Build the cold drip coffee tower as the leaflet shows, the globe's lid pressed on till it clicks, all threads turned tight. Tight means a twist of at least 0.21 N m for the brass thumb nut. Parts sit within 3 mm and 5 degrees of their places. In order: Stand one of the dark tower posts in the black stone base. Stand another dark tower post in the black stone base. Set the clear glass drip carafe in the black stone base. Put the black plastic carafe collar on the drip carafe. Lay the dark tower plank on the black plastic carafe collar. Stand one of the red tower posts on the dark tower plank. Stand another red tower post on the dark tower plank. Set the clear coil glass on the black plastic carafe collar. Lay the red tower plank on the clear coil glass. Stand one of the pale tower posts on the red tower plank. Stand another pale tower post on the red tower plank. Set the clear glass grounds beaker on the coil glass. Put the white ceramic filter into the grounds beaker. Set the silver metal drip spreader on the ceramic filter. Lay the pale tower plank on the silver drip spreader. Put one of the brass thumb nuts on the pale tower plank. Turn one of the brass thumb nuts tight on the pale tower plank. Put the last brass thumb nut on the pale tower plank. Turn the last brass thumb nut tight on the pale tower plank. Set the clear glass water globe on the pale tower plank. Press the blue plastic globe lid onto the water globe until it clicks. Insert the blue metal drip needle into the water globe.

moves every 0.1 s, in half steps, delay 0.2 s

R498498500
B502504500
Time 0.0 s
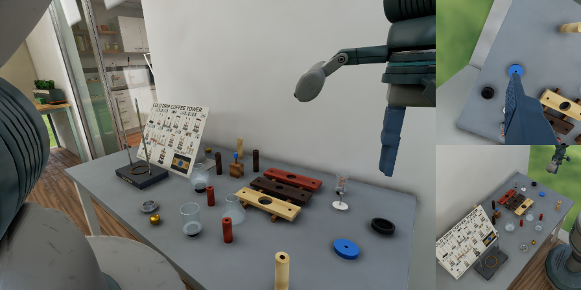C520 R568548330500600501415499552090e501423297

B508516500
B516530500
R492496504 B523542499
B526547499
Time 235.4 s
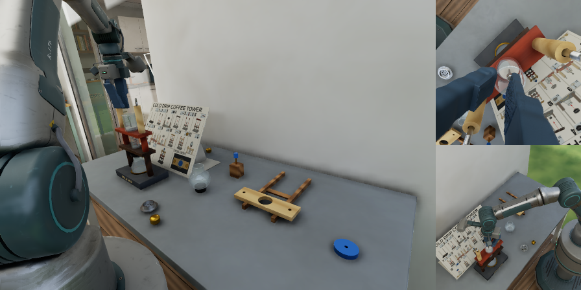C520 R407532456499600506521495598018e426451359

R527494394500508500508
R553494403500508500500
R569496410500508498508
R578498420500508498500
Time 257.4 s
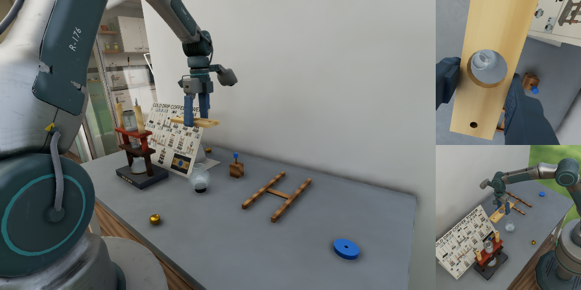C520 R481547442497600502567501574057e456450355

R421434552
R416434546
R414436539
R409436529
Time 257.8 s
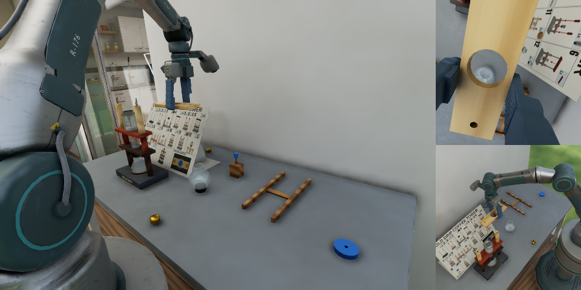C520 R465534454497600501568501574057e449453361

R407434521
R403438513
R402444505500500502500
R402458497
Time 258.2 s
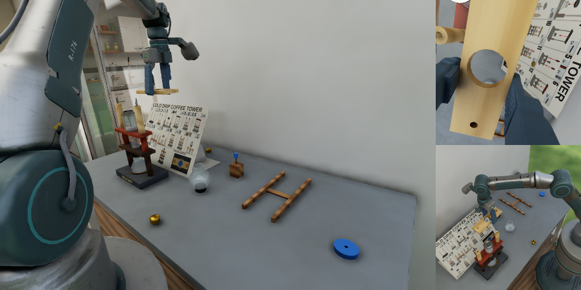C520 R446521461497600501568501574057e442455365

R406474495
R422508494
R444536497
R472548495
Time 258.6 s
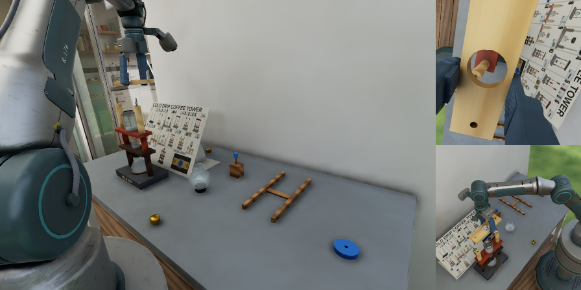C520 R426513462497600501567501574057e434456366

R490542497
R498522496
R500506496
hold
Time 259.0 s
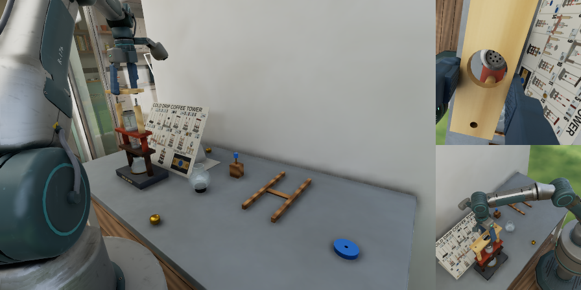C520 R418522462497600501568502574057e431456366

hold
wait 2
R502496496
R504496496
hold
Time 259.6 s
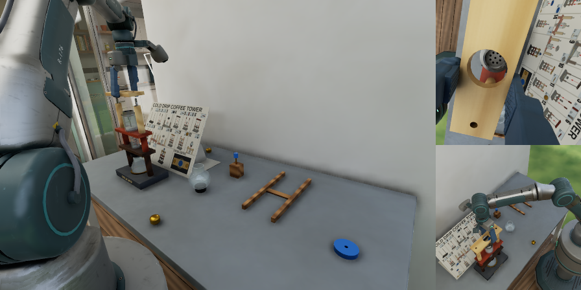C520 R418523461497600501568502574057e431456366

R502496496
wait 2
R502498496
R502502496500500502500
R502506496500500504500
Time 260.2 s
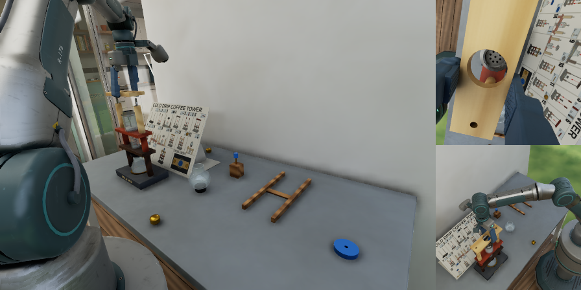C520 R418523461497600501568502574057e431456366

R502508496
R500508496
R500508496
R500508496
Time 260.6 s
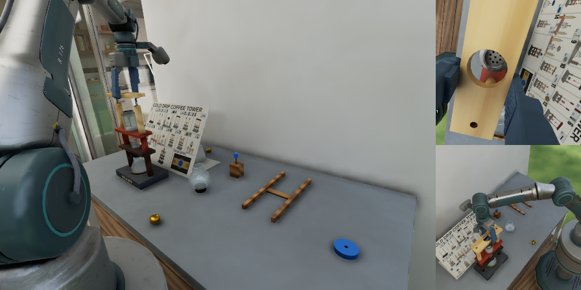C520 R418524461495600501567503574057e431456366

R502510496
R502510496
R500508496
R500506496
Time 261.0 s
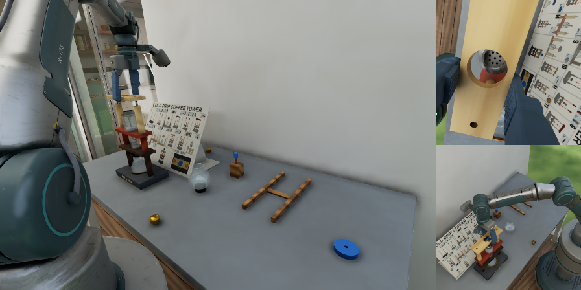C520 R418527461495600501568503574057e431456365

R500508496
R500508498
R500496496
hold
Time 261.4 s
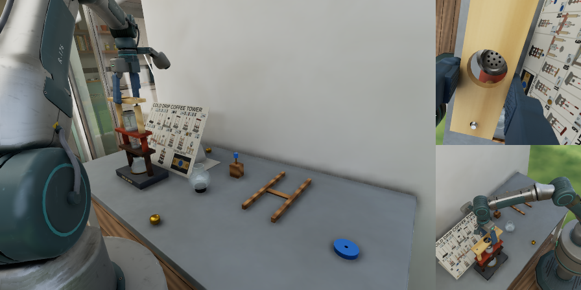C520 R418529461495600501568503573057e431456366

hold
hold
hold
hold
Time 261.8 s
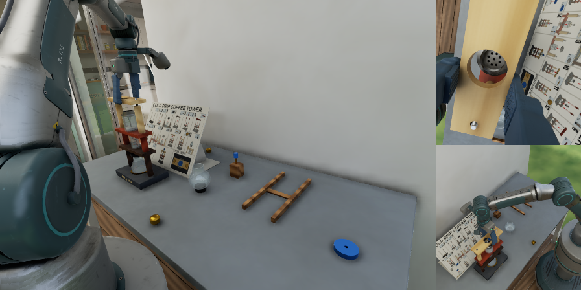C520 R418529461495600501568503574057e431456366

hold
R502494496500498498500
R502492496498498496500
hold
R500498498
R500502498
R500506496
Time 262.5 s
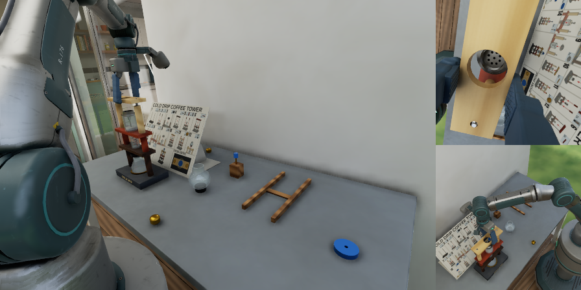C520 R418528461497600500568502574057e431456366

R502508496
R502494496
hold
hold
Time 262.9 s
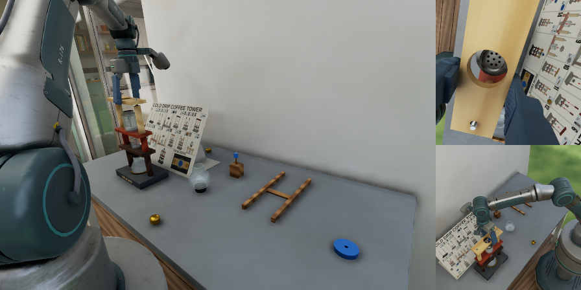C520 R418530461496600501567502574057e431456366

hold
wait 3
R500494496498498496500
R500494496496498496500
hold
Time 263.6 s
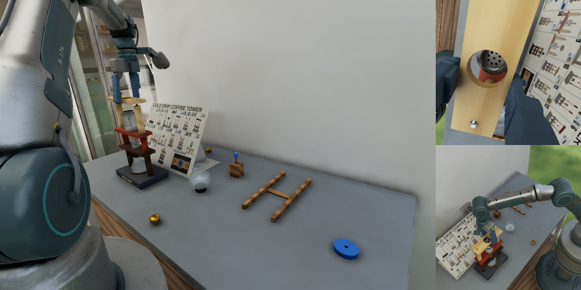C520 R418529461497600500567502574057e431457366

R500500496
R500504496
R500508496
R500496496500500500500
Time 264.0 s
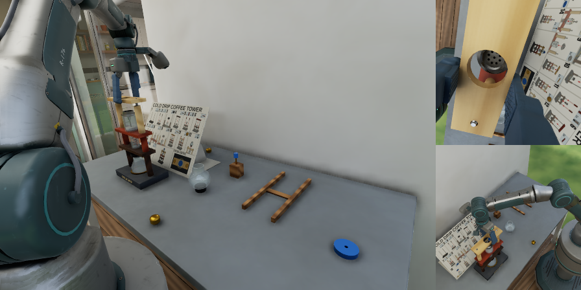C520 R418529461499600498567502574057e430458367

hold
hold
hold
R502496496500498500500
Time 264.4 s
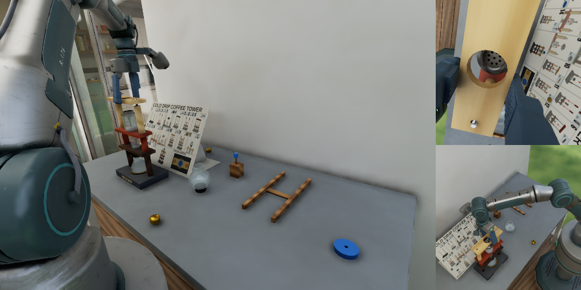C520 R418529461499600498567502574057e430457367

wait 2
R500494496498498498500
hold
R500494496498498498500
R502496494
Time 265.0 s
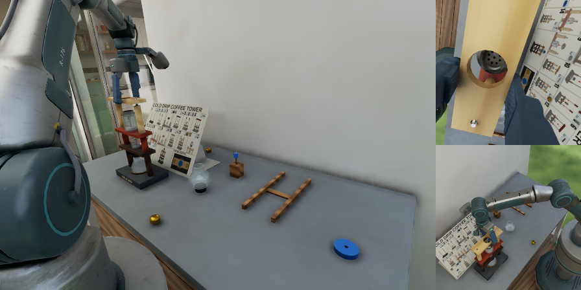C520 R418529461499600498567502574057e430458368

R502502494
R502506494
R500508496
R500494496
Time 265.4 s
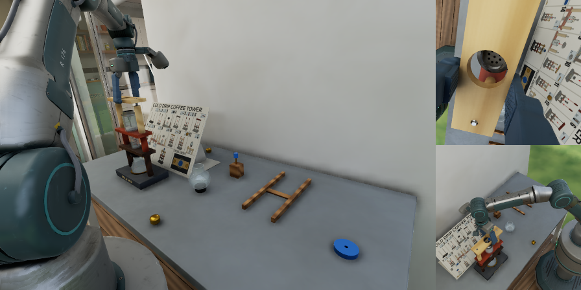C520 R419529461500600497567502574057e430458368

hold
hold
hold
hold
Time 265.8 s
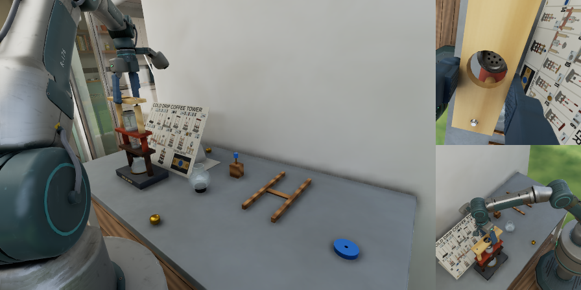C520 R418529461500600497567502574057e430458368

hold
R502496496500498498500
R502494494498498496500
hold
R502498496498498498500
R502502496
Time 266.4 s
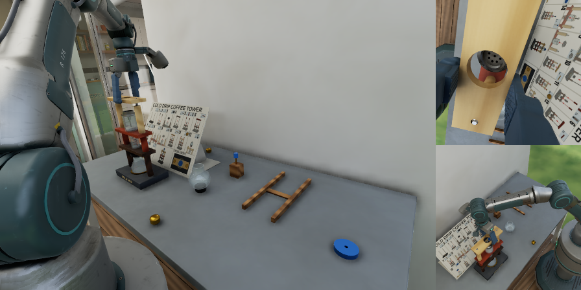C520 R419528461502600496567502574057e430458368

R500506496
R500508496
R500496496
hold
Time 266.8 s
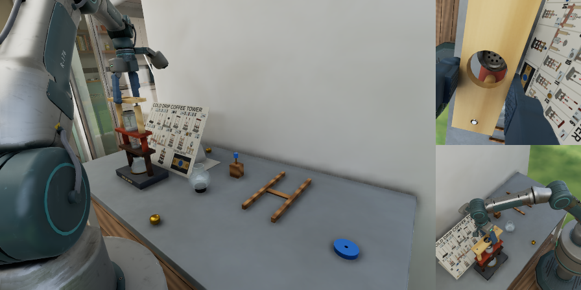C520 R419529461503600495567502574057e429459369

hold
hold
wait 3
R500494496
R498494498500498502500
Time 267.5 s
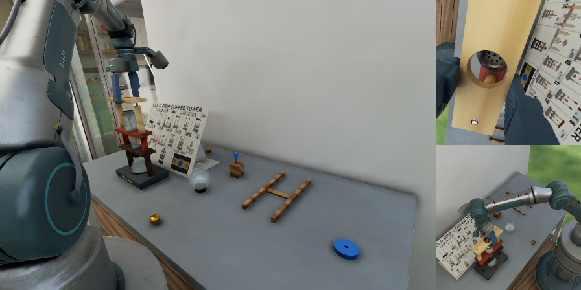C520 R419529461503600495567502574057e429459369

hold
R496500498
R498504498500498500500
R500496496500500500500
